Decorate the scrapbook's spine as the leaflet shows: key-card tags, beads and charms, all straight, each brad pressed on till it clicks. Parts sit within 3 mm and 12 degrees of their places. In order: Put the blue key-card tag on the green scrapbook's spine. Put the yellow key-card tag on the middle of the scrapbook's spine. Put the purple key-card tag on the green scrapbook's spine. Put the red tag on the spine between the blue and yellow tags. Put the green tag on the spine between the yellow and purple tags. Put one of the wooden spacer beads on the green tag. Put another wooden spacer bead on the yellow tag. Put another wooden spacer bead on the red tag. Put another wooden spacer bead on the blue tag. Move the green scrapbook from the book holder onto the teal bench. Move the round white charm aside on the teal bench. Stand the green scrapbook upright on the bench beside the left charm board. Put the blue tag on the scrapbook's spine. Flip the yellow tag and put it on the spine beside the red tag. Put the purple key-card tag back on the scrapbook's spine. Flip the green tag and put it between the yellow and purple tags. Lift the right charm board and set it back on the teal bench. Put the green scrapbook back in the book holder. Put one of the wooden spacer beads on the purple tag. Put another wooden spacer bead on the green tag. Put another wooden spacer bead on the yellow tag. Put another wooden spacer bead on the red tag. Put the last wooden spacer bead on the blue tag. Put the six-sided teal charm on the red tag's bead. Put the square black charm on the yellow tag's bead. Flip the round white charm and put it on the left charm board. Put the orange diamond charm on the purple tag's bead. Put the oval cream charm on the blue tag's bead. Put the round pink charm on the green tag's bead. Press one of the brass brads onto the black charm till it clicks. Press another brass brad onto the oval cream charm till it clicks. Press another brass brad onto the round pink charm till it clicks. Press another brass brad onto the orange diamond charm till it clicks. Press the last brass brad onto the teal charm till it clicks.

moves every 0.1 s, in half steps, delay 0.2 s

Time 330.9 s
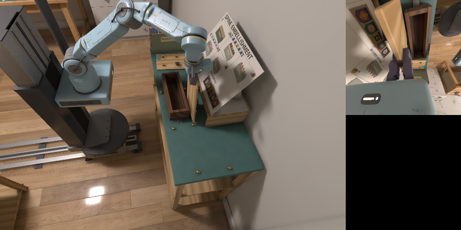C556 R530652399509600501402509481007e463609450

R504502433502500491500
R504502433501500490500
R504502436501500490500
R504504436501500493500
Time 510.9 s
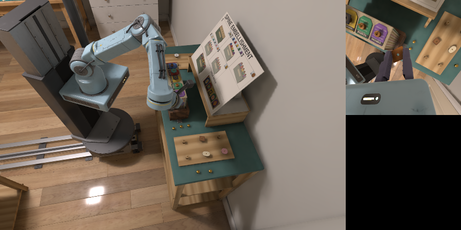C556 R519666383544577547574500432024e480617436

R489510542501496501500
R495512526
R498510509
hold
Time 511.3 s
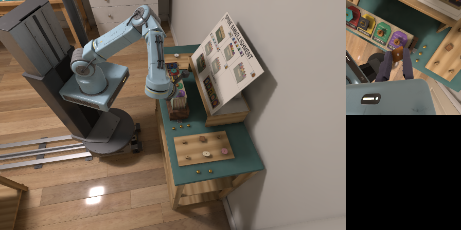C556 R516667395542576549576500435024e479615449

hold
R500500500
R503500503
R512500514
R521500525
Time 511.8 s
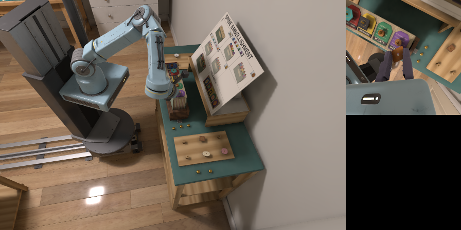C556 R516668396542576549576500435024e479616450

R521504525
R515510516
R507512507
R501512501
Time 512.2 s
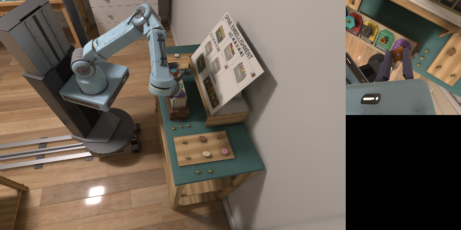C556 R519669400542577549576500435024e479616453

R500514500
R500518500e509518505
hold
hold
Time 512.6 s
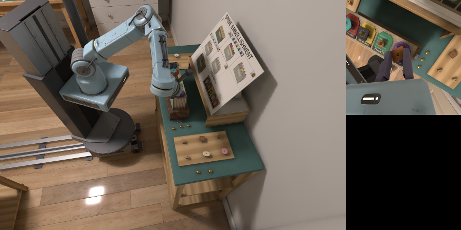C556 R520671401542576549576500435024e480618454

hold
hold
R500502500500500500510
R500500500500500500506
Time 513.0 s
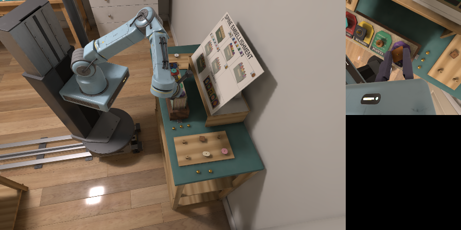C556 R520673401542576549576500435024e481620454

R500500500
hold
hold
hold
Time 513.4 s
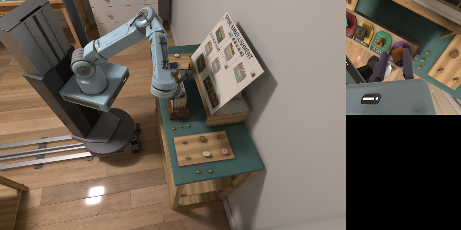C556 R520673401542576549576500435034e481620454

R500498500
R501484499
R505468491499502501500
R507460469497508503500
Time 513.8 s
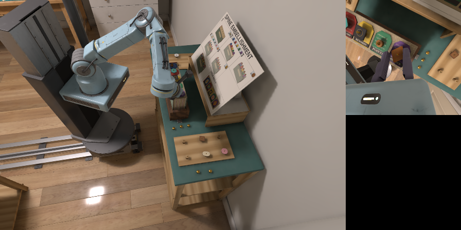C556 R520672401542577549576500435030e481620454

R510464444497516506504
R512476419496524510500
R514492405495528512500
R513502403495530514500e516528438
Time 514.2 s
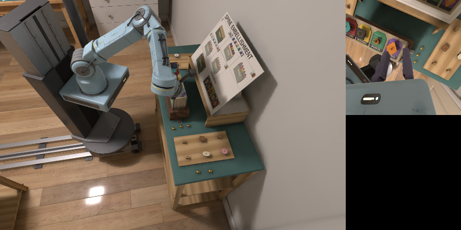C556 R522665392543579544570502429033e479616449

R514506407495532514500
R517516416494532513500
R519524420494532513500
R522536425492534515500
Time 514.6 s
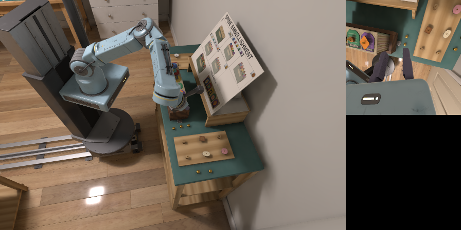C556 R525665371543585531551505414034e482621435

R525544434492534515500
R530554441494534513500
R530560446494532513500
R535570450492532515500
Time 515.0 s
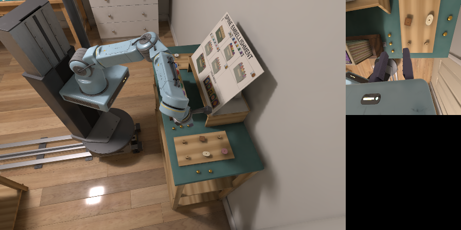C556 R530673356539591516528505404034e485630426

R538576456494532513500e519574471
R538580459494530513500
R536580460495526512500
R533568467496520507500
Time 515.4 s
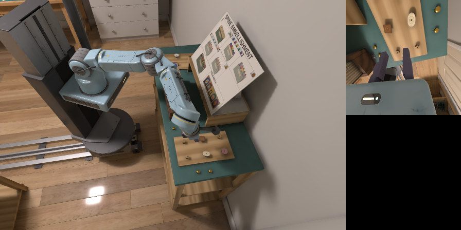C556 R538688345531595504504503400034e488644418

R527558473497514506500
R518540484497508503500
R512526490
R507512495
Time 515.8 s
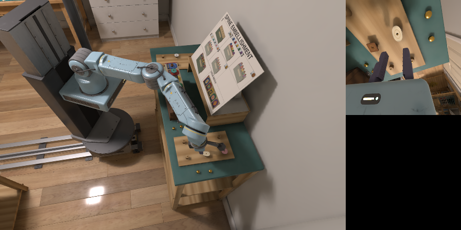C556 R544701338526597498490500400034e488656409

hold
hold
hold
R515514498500498500500
R530526497
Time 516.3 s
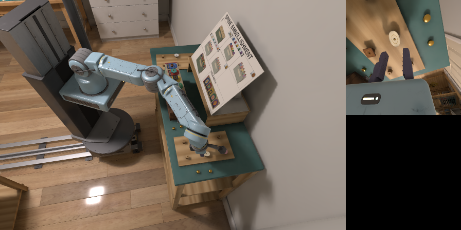C556 R545704337526597497489499401034e488658407

R527532497
R518526501
R510518504
R503510506500498500500
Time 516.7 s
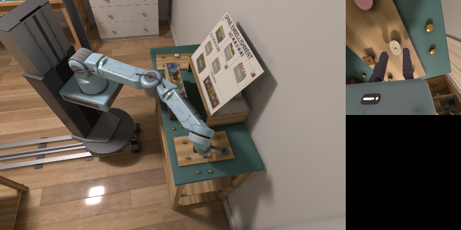C556 R550708336526597497490499400034e486662402

R500502506
hold
hold
R500498500500500500485
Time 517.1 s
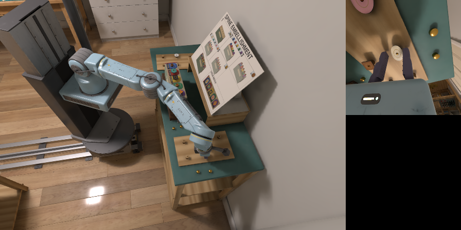C556 R551711337526597497491499400034e486664402

hold
R500500500
hold
R500500500500500500492
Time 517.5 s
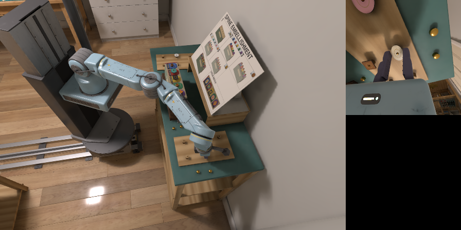C556 R551711337526597497491499400023e486664402

hold
R500498500
R499484504
R496468510
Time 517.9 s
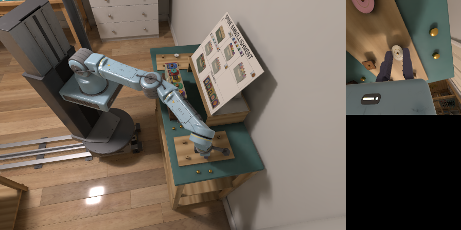C556 R551711337526597497491499400023e486664402

R490450526
R482438540500498500500
R478426553500496500500e518450576
R474422558501494501500e511450577
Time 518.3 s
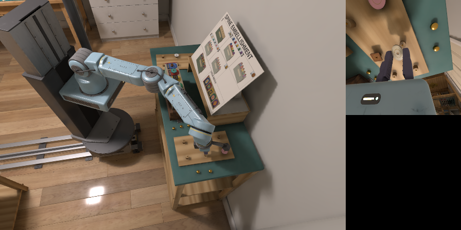C556 R549702341526597497491500400023e488659407

R472422564501494501500
R472426564500494500500
R468430571500492500500
R467436575500492503500
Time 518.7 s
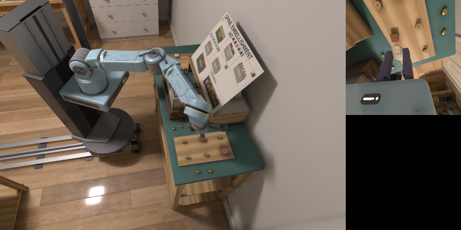C556 R543686354526596499495500400023e491648424

R464446581500494503500
R463454585500492500500
R463464588500492500500
R460470591500492503500e483480596
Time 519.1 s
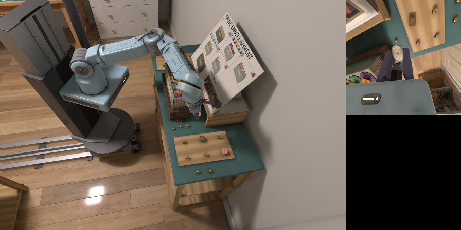C556 R536673371526596500501500400023e490636442

R459480592500492503500
R458486597500492500500
R456490598500492500500
R459496595501492501500
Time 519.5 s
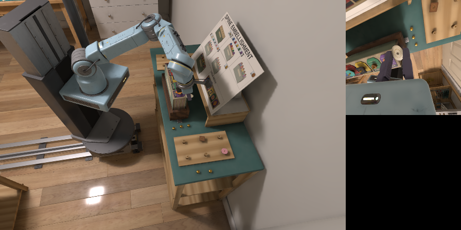C556 R527667391526596502507500400023e486631463

R458500597500492503500e465502592
R458500594499492501500e462506590
R459502595500492500500e454504588
R459502595501494501500e449504586
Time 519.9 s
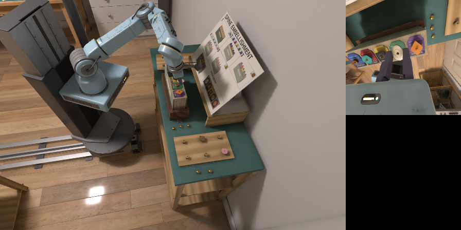C556 R518667412526597503513499401023e478629484

R460502594501494501500
R461502587
R467506575500496500500
R474508558
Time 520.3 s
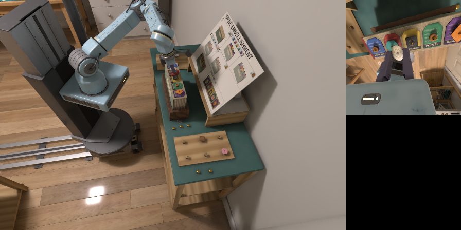C556 R509667432526596505518500402023e467630503

R483508539
R488508525
R495506512
hold
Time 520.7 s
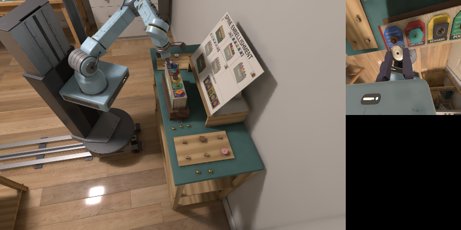C556 R504669444526597505519500402023e457631514

hold
R516500504e507508498
R529502507
R527506506
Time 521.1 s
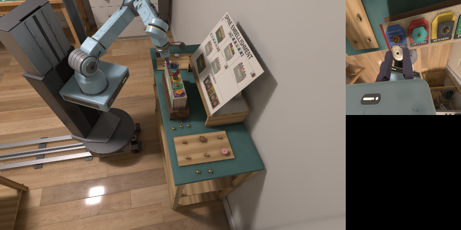C556 R504669445526597505519500402023e456631516

R516510504
R507512501
R503512500
R500514500
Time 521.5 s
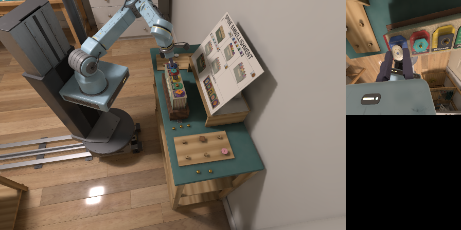C556 R509671446526597505519500402023e458633515

R500516500
R500512500
hold
hold
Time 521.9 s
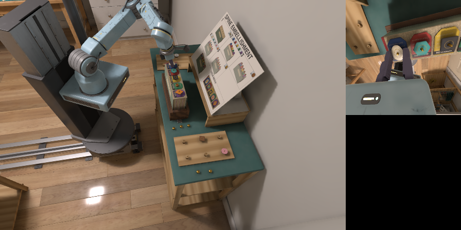C556 R509674446526597505519500402023e458635515

hold
R500500500500500500510
R500500500500500500507
hold
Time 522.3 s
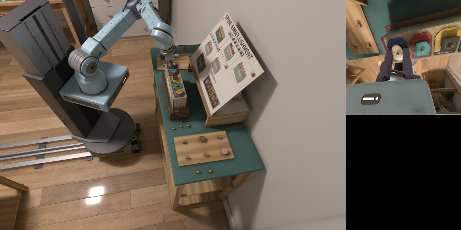C556 R509674446526597505519500402023e459635516

hold
R500490497
R500474494
R509464478
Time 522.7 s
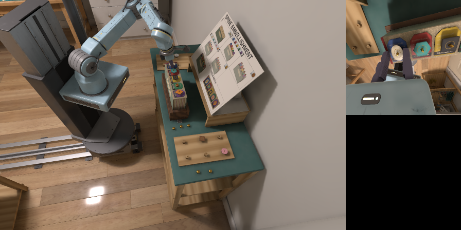C556 R509674446526597505519500402030e459635516

R524462456500500497500
R538470432500502494500e545484441
R547484419501502493500e558492428
R553496410502502491510
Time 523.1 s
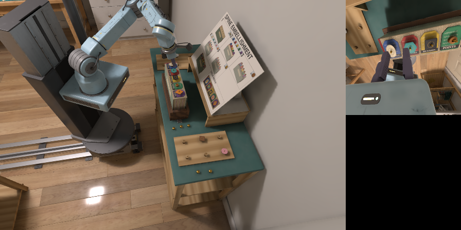C556 R512666439527596505519500402030e461630510

R554498406501502490500
R554498406501502490500
R554500408501502490500
R552500407501504487500e543506412
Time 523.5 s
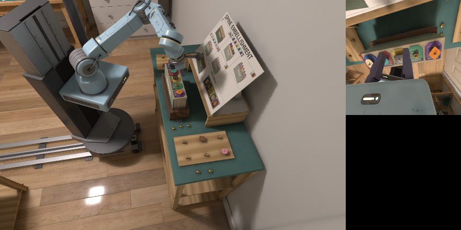C556 R524665419533594505517500402040e473628493

R552500407501504487500e538510410
R554504408501504487500e533510408
R554506406502504486500e530512402
R554512408502502486500
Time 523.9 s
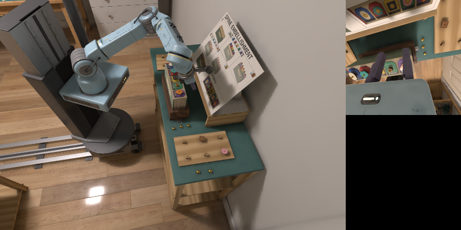C556 R535665399541591505515499401040e482628473

R554520408501502487500
R551530411501504487500
R550538413501504487500
R549546417501502487500
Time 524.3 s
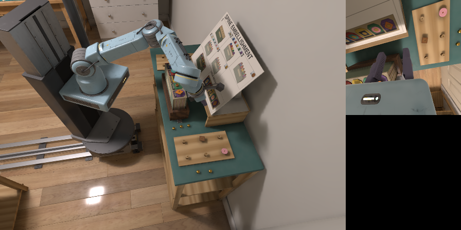C556 R547668379549587506513499401040e488632452

R546554423501502487500
R545564424502504489500e508562418
R541572432502504489500e505568423
R538576437501502490500
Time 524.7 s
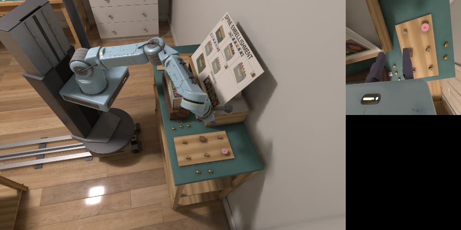C556 R557678360557582505510499401040e490641432

R534576439500502492500
R530568446501502493500
R528562455500502494500
R521546465
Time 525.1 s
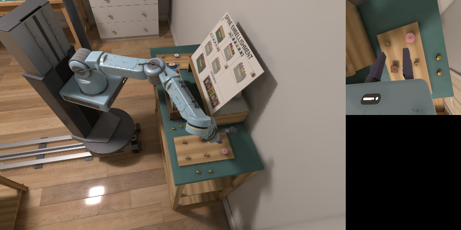C556 R565694347562578505508500400040e490655415

R515532478500500497500
R509520487
hold
hold
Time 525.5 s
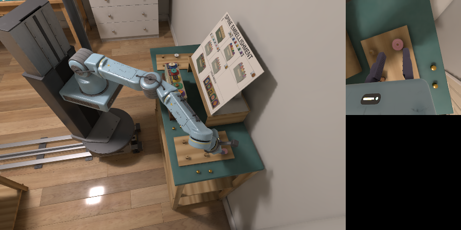C556 R569702339564577505507500400040e486664402

hold
R514512499
R527524500500498500500
R526532502
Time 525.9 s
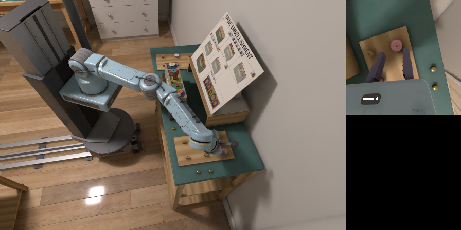C556 R570703339564577505507500400040e486665401

R517530505
R510518507
R503510506
hold
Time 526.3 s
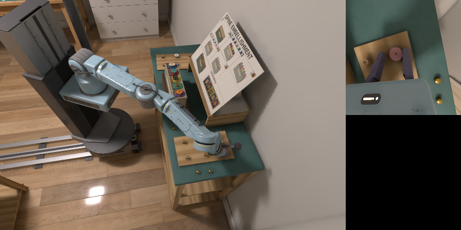C556 R574709340564577505508500400040e481670392

R500500503
hold
R500500503500500500485
R500500500
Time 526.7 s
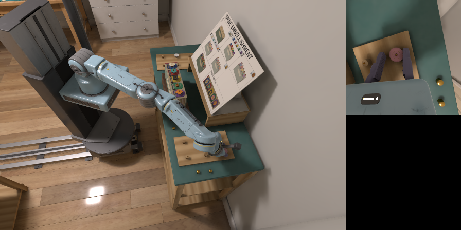C556 R574710341564577505508500400040e482671394

hold
hold
R500500500500498500493
hold
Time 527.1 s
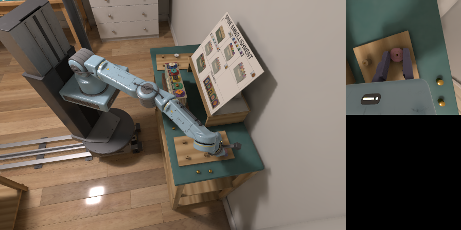C556 R574710341564577505508500400029e482671394

R497492500
R496476504
R488460508
R475454515
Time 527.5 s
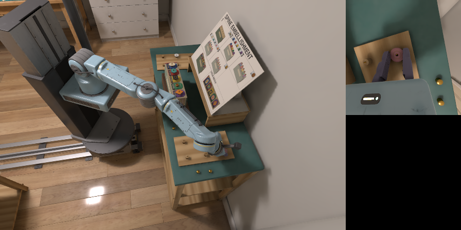C556 R574708341564577506509500400028e482670394

R467446521500498500500
R456436530500494500500
R445428534500492500500e517440573
R442424539499492501500e512438567
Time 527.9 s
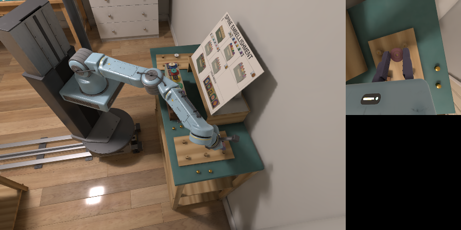C556 R568698344564576507510500401028e488661406

R442424539500492503500
R440428542501492501500
R438434547500490500500
R437440557499490501500
